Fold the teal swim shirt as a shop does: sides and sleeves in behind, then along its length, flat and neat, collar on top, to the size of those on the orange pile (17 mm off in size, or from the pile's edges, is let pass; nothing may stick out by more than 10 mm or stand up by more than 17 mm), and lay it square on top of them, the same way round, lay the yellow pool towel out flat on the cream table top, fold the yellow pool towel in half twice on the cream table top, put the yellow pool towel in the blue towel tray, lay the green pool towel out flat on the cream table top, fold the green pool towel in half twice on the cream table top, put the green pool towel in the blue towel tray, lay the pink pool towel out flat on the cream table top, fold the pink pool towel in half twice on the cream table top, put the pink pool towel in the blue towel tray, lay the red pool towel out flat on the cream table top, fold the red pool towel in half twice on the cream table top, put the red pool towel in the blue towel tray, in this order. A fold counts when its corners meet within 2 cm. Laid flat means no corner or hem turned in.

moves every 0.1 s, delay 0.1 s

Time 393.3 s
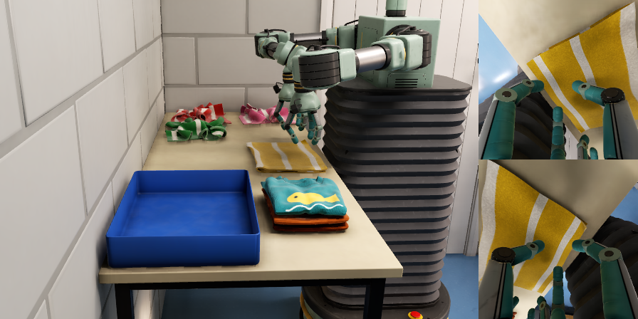C518 R544601662510600501599490503052t500467647i529517647m470517647e525540729 L549601621510600501401510494052t500534647i530483647m471483647e546539550

R486471506501510504500 L495470510500505504500
R488476505501508504500 L496475509500504503500
R493484503501506502500 L498483506500503502500
R497491502500503501500
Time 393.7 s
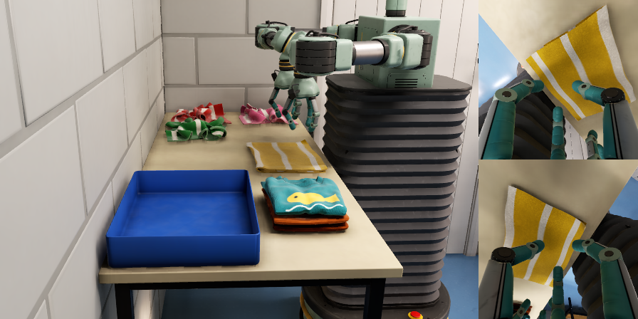C518 R539592663506600500600494493052t500466647i529517647m470517647e525533732 L547592623506600501400506499052t500534647i530483647m471483647e543531553

hold
hold
R501499500
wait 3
R502499499500498501500 L499499499500499500500
R503499497500495501500 L498499497500498501500
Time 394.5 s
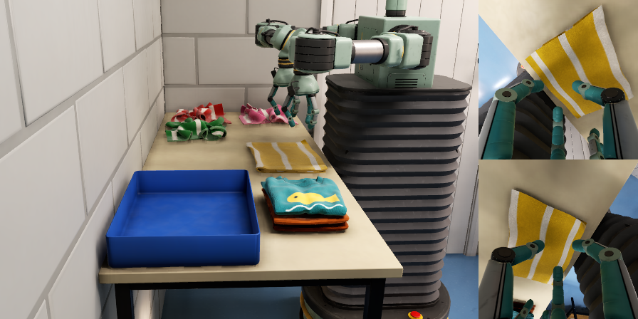C518 R539591663506600500599495491052t500466647i529517647m470517647e525532732 L547590624505600501400505500052t500534647i530483647m471483647e543530554

R504499495500492501500 L496499496500497501500
R505499493500490501500 L495499495500497501500
R506499492499489500500 L494499494500496501500
R506499491499487500500 L494499493500496501500
